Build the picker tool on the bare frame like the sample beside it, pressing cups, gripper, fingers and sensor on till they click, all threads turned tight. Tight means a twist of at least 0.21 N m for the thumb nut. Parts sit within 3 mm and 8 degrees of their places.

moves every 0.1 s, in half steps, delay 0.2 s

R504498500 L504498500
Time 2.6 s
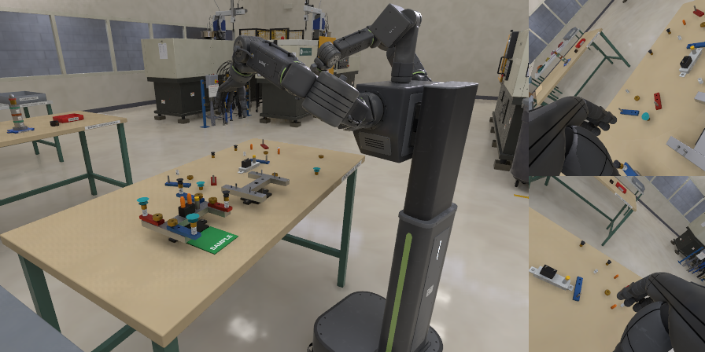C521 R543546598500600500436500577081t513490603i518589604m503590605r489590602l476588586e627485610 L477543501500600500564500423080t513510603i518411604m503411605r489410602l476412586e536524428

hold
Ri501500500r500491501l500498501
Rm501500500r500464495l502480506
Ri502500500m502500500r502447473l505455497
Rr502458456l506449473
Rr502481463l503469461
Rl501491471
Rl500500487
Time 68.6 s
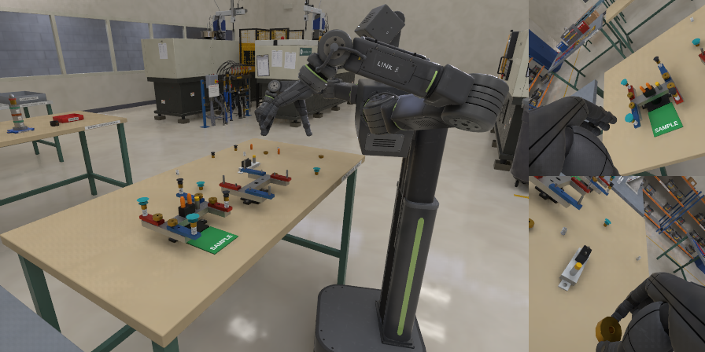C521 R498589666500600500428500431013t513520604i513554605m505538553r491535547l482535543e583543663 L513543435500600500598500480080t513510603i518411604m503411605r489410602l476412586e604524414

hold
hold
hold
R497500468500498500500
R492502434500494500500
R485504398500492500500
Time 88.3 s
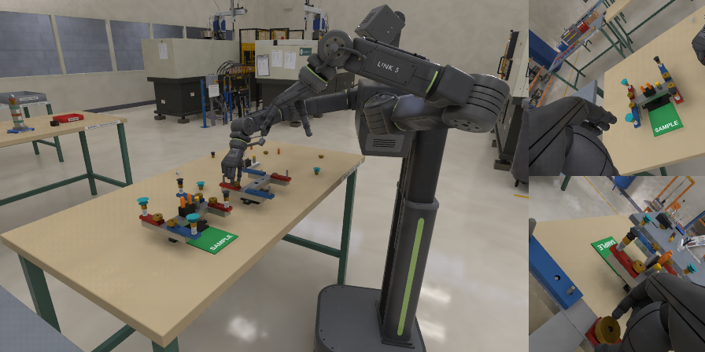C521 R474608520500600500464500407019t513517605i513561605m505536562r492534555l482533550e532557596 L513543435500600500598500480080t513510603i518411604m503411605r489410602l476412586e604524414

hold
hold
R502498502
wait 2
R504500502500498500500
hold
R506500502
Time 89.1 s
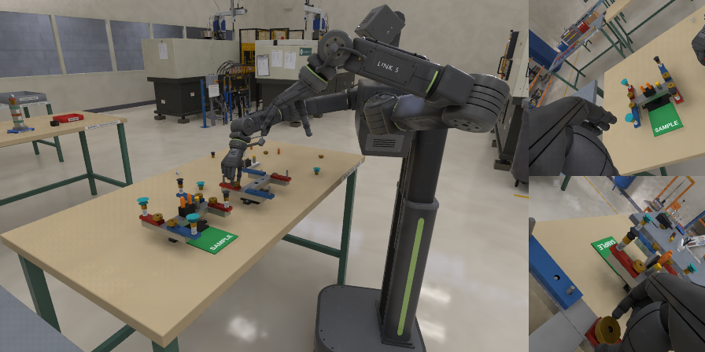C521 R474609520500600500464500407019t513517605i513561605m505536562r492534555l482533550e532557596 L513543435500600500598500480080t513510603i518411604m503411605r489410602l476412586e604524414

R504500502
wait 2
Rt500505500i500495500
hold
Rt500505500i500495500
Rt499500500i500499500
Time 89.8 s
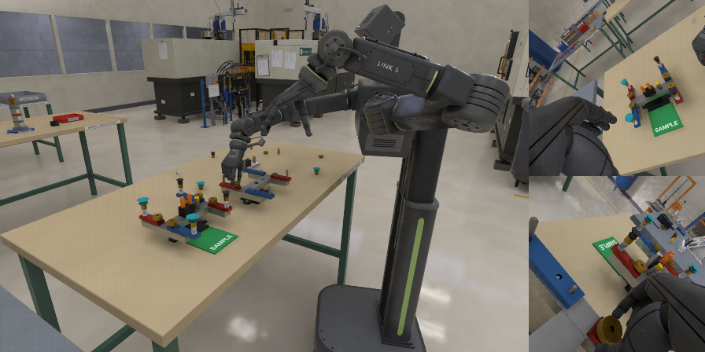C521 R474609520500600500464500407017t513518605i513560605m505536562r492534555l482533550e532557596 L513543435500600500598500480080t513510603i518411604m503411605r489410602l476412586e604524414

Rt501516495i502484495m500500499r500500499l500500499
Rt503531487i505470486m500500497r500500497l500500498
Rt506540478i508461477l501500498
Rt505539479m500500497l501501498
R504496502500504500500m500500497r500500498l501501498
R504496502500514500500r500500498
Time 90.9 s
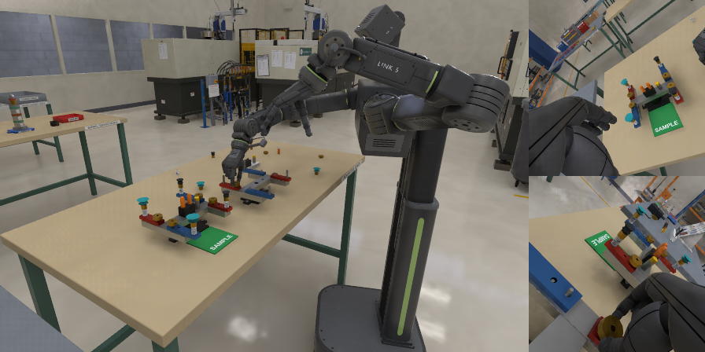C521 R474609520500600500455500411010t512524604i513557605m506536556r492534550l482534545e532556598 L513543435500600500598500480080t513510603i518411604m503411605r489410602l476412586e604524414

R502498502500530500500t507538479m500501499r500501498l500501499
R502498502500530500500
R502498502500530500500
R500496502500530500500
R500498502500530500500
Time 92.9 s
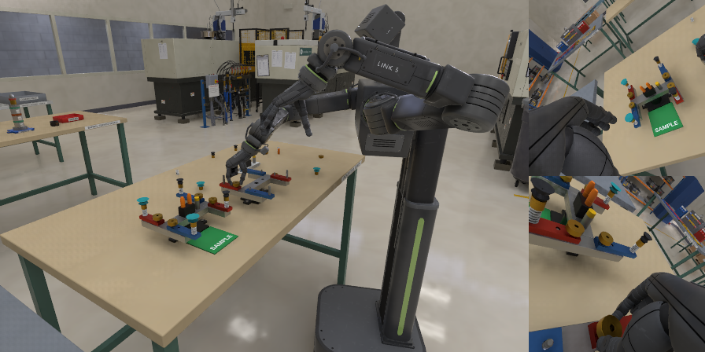C521 R474609520500600500402500479010t514524604i513556605m506537553r491536547l482535542e531555594 L513543435500600500598500480080t513510603i518411604m503411605r489410602l476412586e604524414

R502496502500530502500
R502496502500532502500
R502498502500532500500
R502498502500530500500
R502498502500530500500
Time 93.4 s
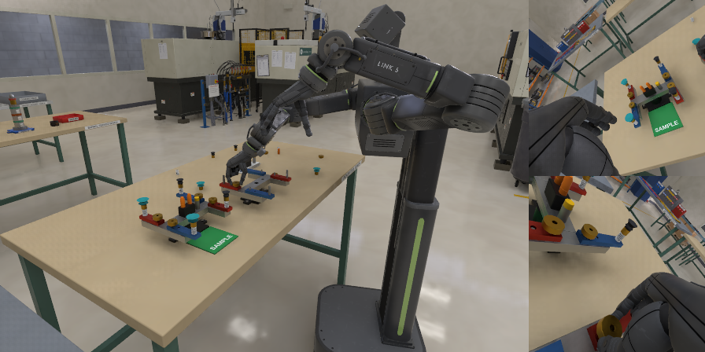C521 R475609520500600500400500498010t514524604i513556605m506537553r491536547l482535542e531556590 L513543435500600500598500480080t513510603i518411604m503411605r489410602l476412586e604524414

R502498502502530500500
R502498502502532500500e503490468
R502498502500528500500e499484466
R502498504500522500500e499478476
R502496504500516500500
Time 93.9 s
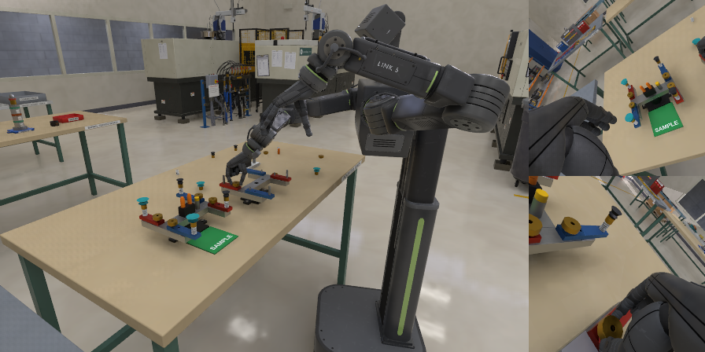C521 R475609520500600500402500522010t511524604i513556605m506537553r491536547l482535542e532556584 L513543435500600500598500480080t513510603i518411604m503411605r489410602l476412586e604524414

R502496504500512500500e499482484
R502498504500510500500t511538478
R502498504500510500500e499482484
R502498504500510500500e499484482
R502498504500512500500e501486482
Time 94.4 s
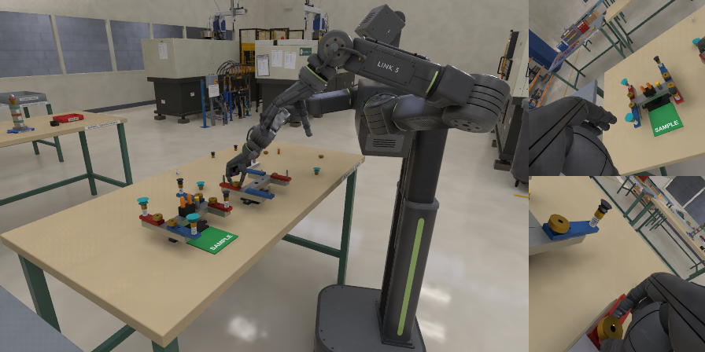C521 R475609520500600500405500531010t510524604i514556605m506537553r491536547l482535542e531553581 L513543435500600500598500480080t513510603i518411604m503411605r489410602l476412586e604524414

R502496504500512500500t512539478
R502498504500512500500e501484480
R502498504500510500500
R502498504500510500500
R502498504500510500500e501492482
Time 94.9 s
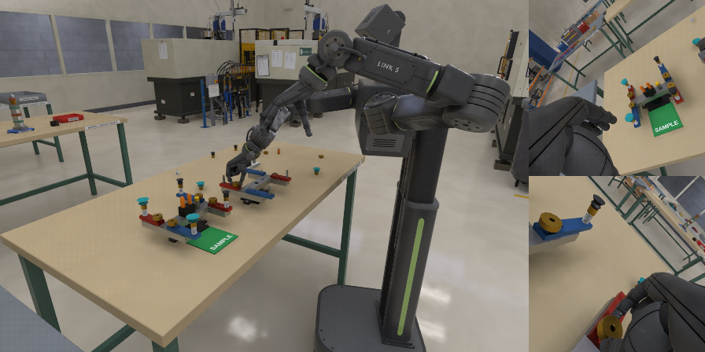C521 R475609520500600500408500539010t511524604i514556605m506537553r491536547l482535542e532550578 L513543435500600500598500480080t513510603i518411604m503411605r489410602l476412586e604524414

R502498504500512500500e503486482
R502496504500512500500
R500496504500512500500
R500498504500512500500t513539478e503492478
R502498504500512500500
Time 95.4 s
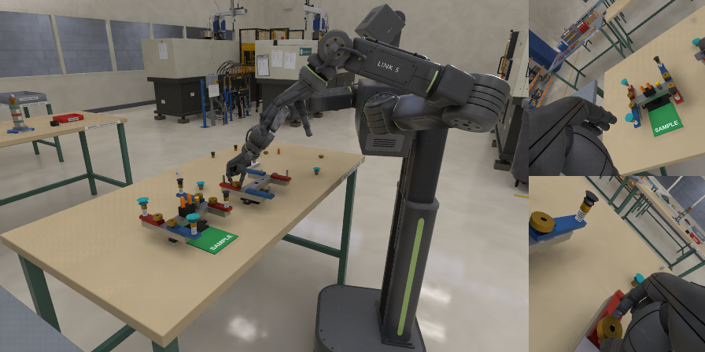C521 R475609520500600500410500545010t511524604i514556605m506537553r491536547l482535542e532547575 L513543435500600500598500480080t513510603i518411604m503411605r489410602l476412586e604524414

hold
R500496502500506500500
hold
Rt513540477i508463479
hold
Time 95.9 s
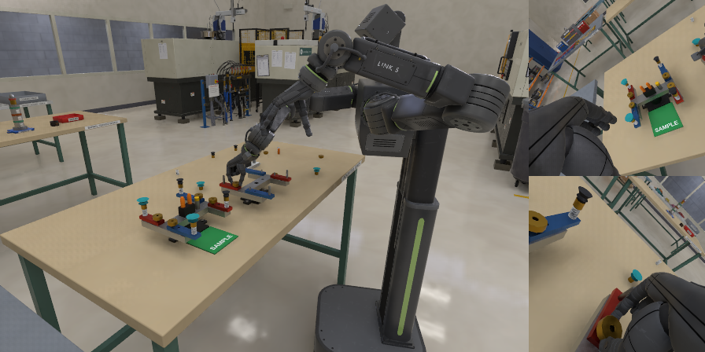C521 R474609520500600500414500550011t511523604i514556605m506537553r491536547l482535542e532546573 L513543435500600500598500480080t513510603i518411604m503411605r489410602l476412586e604524414

hold
Rt507522492i503479493
R502498504t499500500i501500500
Rt500499500i501501500
Ri501502500
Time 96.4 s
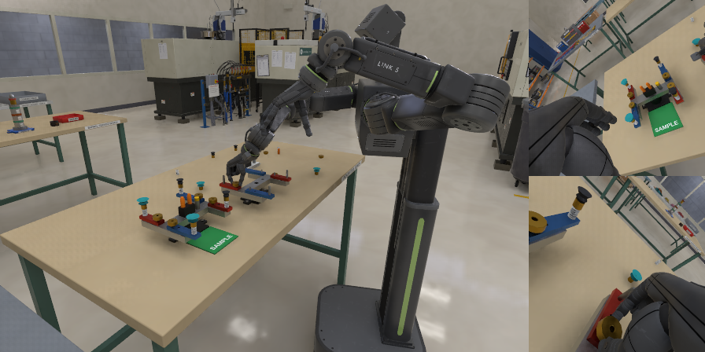C521 R474609520500600500414500550011t512523604i512556605m506537553r491536547l482535542e532546573 L513543435500600500598500480080t513510603i518411604m503411605r489410602l476412586e604524414

Rt501500499i500502500
Rt501499499i500503500
Rt501492499i500507500m500499503r500499503l501499502
Rt502492500m500500505l500499504
Rt501496501i499503501m500500505r500499506l500499503
Rt500500501i499499500m500500505r500499504l500499505
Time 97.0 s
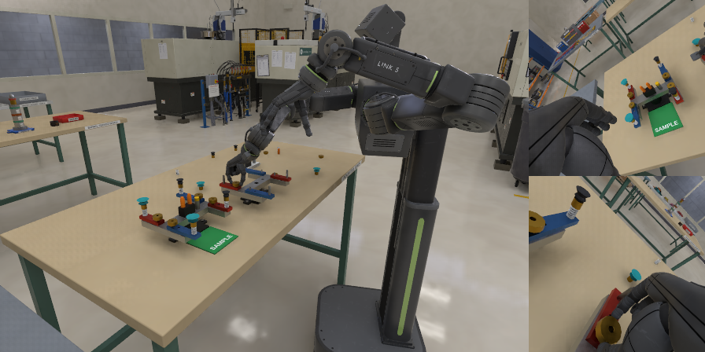C521 R474609520500600500414500551019t512518604i513561605m506537554r491536547l482534543e532546573 L513543435500600500598500480080t513510603i518411604m503411605r489410602l476412586e604524414

Rt500502501m500500505r500500503
Ri500499500r500500502
Rt500501500
Rr500500501l501500501
Rr500500501
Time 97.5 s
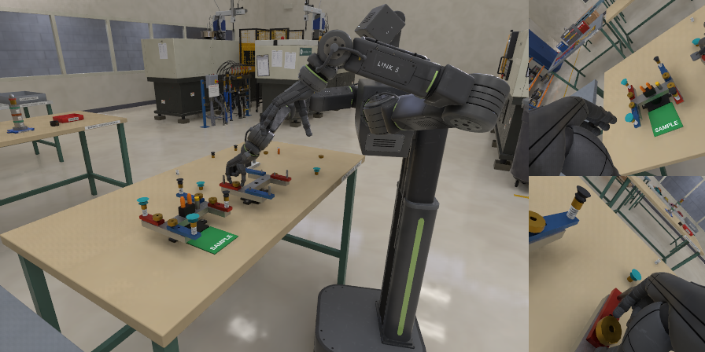C521 R474609520500600500414500551023t512515605i512564605m506537562r491534554l482533549e532546573 L513543435500600500598500480080t513510603i518411604m503411605r489410602l476412586e604524414

hold
Rr500499501
hold
hold
R504498502
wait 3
R504498502500490500500
R504498502500478500500e495508520
R502498502500464500500e493514536
R502498502500456500500e493528546
R502498502500452500500e496530550
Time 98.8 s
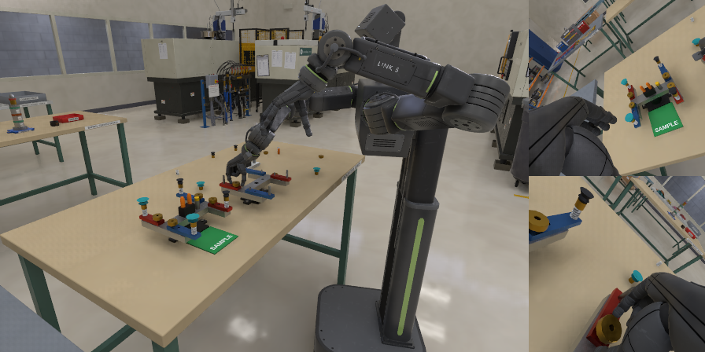C521 R475609520500600500412500547023t513515605i513564605m506537562r491534556l482533550e532546574 L513543435500600500598500480080t513510603i518411604m503411605r489410602l476412586e604524414

R502498502498452500500e498534552
R502498502498452500500e500528550
R502498502498452502500
R502498502500452502500e501516542
R502496502500452500500e503524538
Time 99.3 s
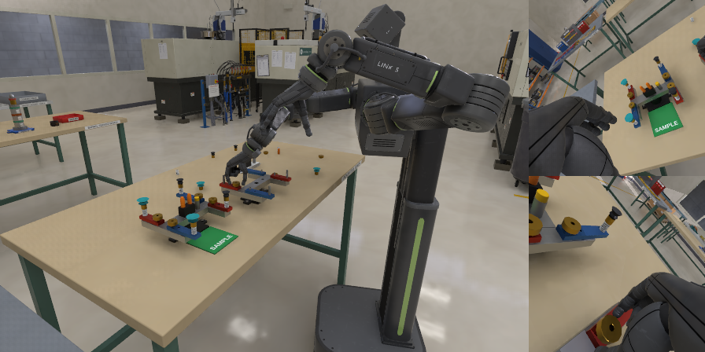C521 R475609520500600500401500515023t513515605i513564605m506537562r491534556l482533550e531552585 L513543435500600500598500480080t513510603i518411604m503411605r489410602l476412586e604524414

R502498502500452500500
R502498502500452500500
R502498502498452500500
R502498500498450500500
R502498502498450500500
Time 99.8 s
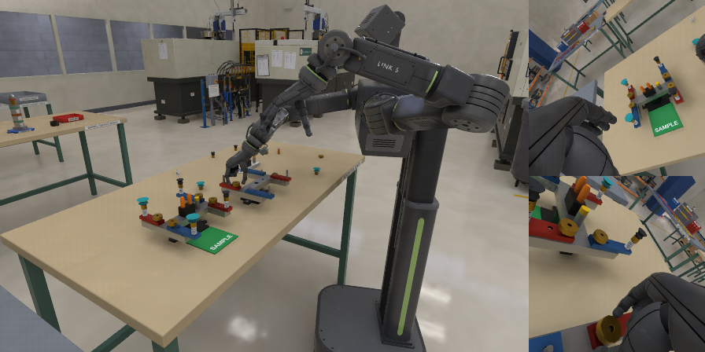C521 R474609520500600501402500480023t513515605i513564605m506537562r491534556l482533550e531555593 L513543435500600500598500480080t513510603i518411604m503411605r489410602l476412586e604524414

R502498502500450500500
R502498502500452500500
R502496502500452500500
R502496502498452500500
R502496502498452500500
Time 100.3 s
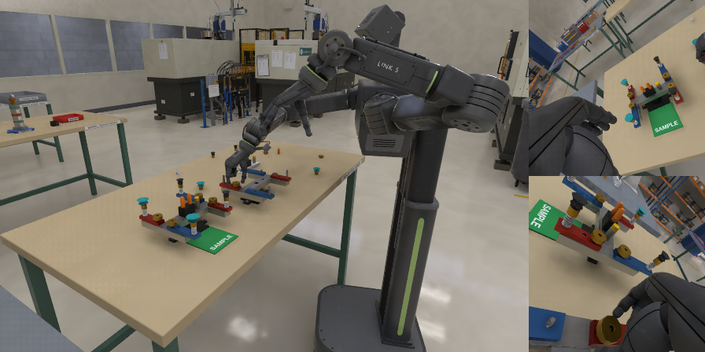C521 R474609520500600500415500447023t513515605i513564605m506537562r491534556l482533550e532556598 L513543435500600500598500480080t513510603i518411604m503411605r489410602l476412586e604524414

R502498502500452500500
R502498502500452502500
R502498502500452502500
R502498502498452500500
R502498502500458500500
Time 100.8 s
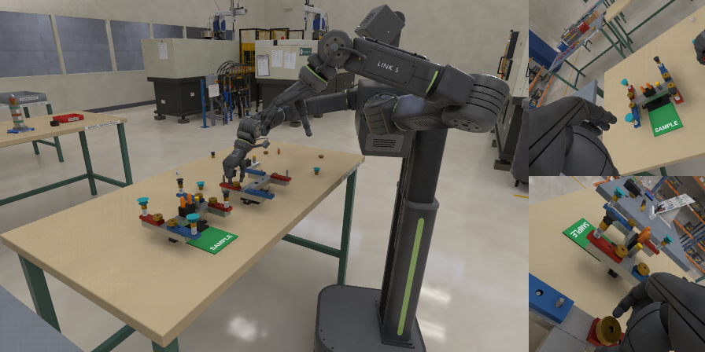C521 R474608520500600500438500421023t513515605i513563605m506537562r491534556l482533550e532557599 L513543435500600500598500480080t513510603i518411604m503411605r489410602l476412586e604524414

R502498500500466500500
hold
hold
hold
hold
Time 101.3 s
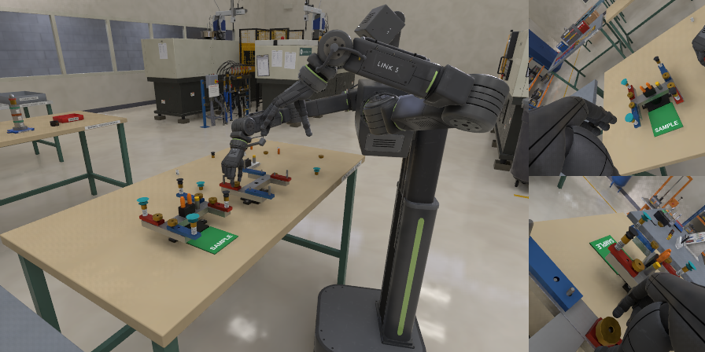C521 R474608520500600500462500407023t513515605i513564605m506537562r491534556l482533550e532560596 L513543435500600500598500480080t513510603i518411604m503411605r489410602l476412586e604524414

hold
R502502504500488500500
R504504504500480500500
R504504502500480500500
hold
hold
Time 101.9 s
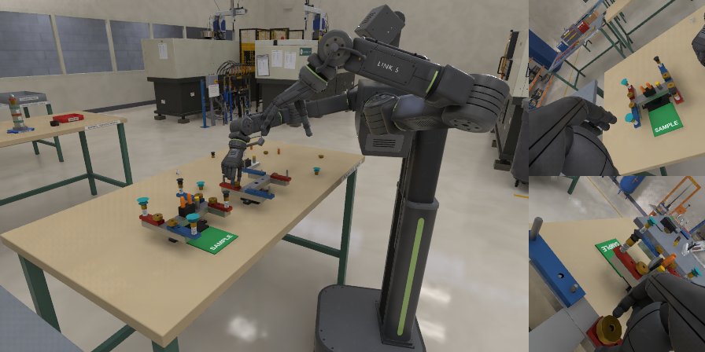C521 R474609520500600500470500405023t513515605i513563605m506537562r491534556l482533550e532560595 L513543435500600500598500480080t513510603i518411604m503411605r489410602l476412586e604524414

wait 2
Rt500505500i500494500
hold
Rt500505500i500494500
Rt500505500i500494500
Rt500504500i500499500
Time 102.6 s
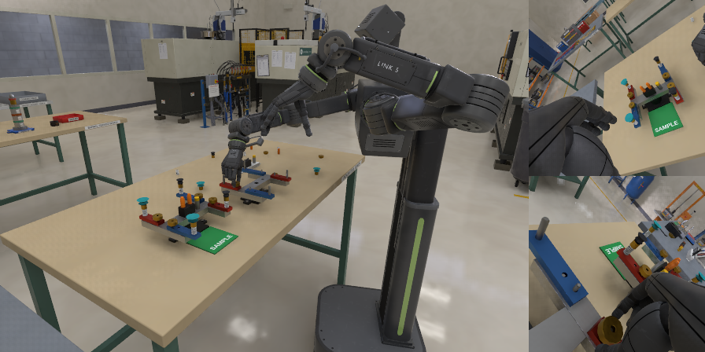C521 R474609520500600500473500404019t513517605i513561606m506537562r491534556l482533550e532561594 L513543435500600500598500480080t513510603i518411604m503411605r489410602l476412586e604524414

R502498504t500501500i500497500
Rt501516495i503482494m500500499r500500499l500500499
Rt503531487i506467485m500500497r500500497l500500498
Rt505540478i509459474
Rt505539479i509460475m500500497l501500498
R504498502500506500500i509459475m500500497r500500498l501501498e498494500
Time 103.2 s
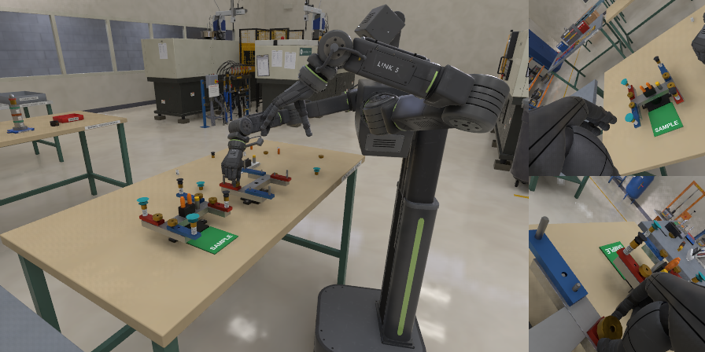C521 R474609520500600500473500404011t513523604i513556606m506537560r491534554l482533549e532561594 L513543435500600500598500480080t513510603i518411604m503411605r489410602l476412586e604524414

R502498502500514500500r500500498e500490508
R502498502500522500500m500500497r500500498l500500498
R502498502500528502500
R502498502500530502500m500500498r500500498l500500498
R502498502498530500500m500500498r500501498
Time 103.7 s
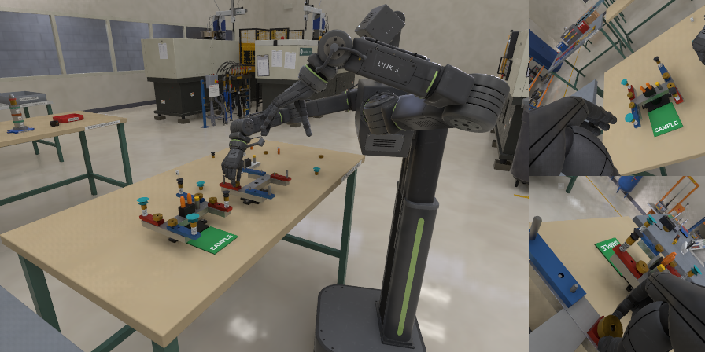C521 R474609520500600500465500406010t512524604i513557605m506537556r492534551l482533546e532560595 L513543435500600500598500480080t513510603i518411604m503411605r489410602l476412586e604524414

R502498502498530500500
R500498502500530500500
R500498502500532500500m500501499r500501498l500501499
R500498502500532500500
R500498502500532500500t512538479
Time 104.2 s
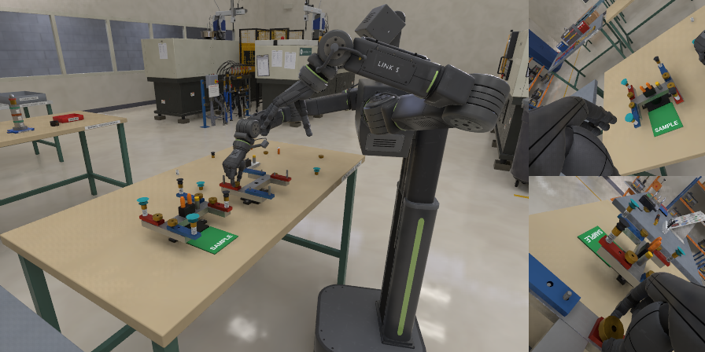C521 R475609520500600500447500415010t508525604i514557605m506537554r492534549l482533544e532558599 L513543435500600500598500480080t513510603i518411604m503411605r489410602l476412586e604524414

R498498504500530500500e498486500
R498498504500530500500
R498498504500532500500t515538479r500501499l500501499
R498496504500528502500
R498496506502522502500t518538478i507460476
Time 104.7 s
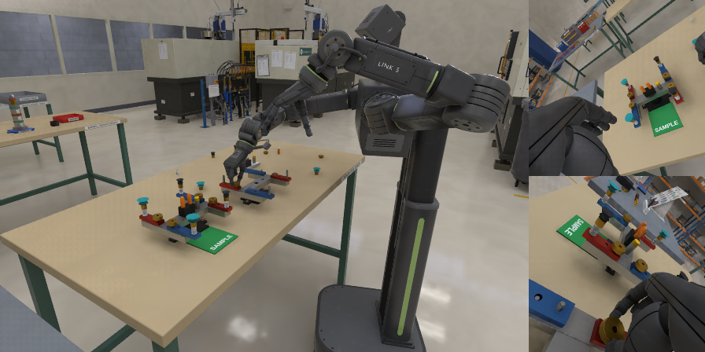C521 R475609520500600499429500430009t505525603i515556605m506538553r492535547l482535543e532556599 L513543435500600500598500480080t513510603i518411604m503411605r489410602l476412586e604524414

R498496506502516500500
R500498506500514500500
R500498506500514500500t520538478
R502498502500498500500
Rt521538477
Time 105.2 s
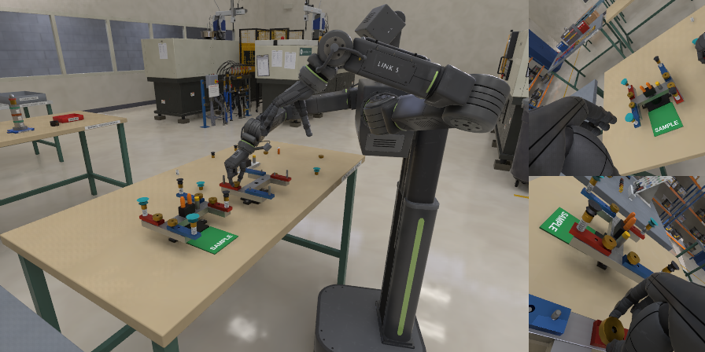C521 R475609520500600499420500439009t504525603i515556605m506538553r492536547l481535542e532555599 L513543435500600500598500480080t513510603i518411604m503411605r489410602l476412586e604524414

hold
hold
R502498502
Rt514526490i502472488
Rt503505499i500495499
Rt500499500i499501500
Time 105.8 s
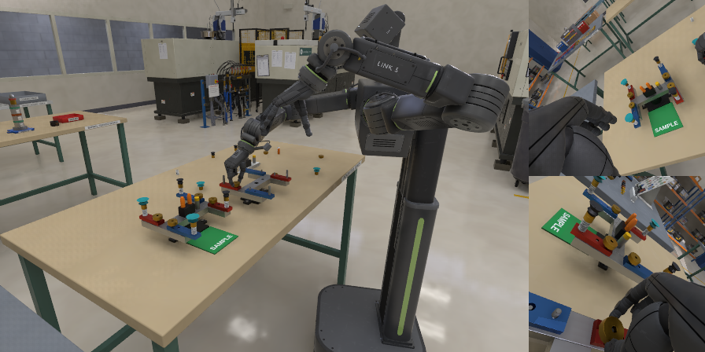C521 R475609520500600499422500437010t506525603i515556605m506538553r492536547l481535542e532555599 L513543435500600500598500480080t513510603i518411604m503411605r489410602l476412586e604524414

Rt500499500i499502500
Rt501499500i499502500
Rt501498500i500502500
Rt503490500i499507500m500499503r500499502l500499502
Rt506491501i499508500m500500505r500499503
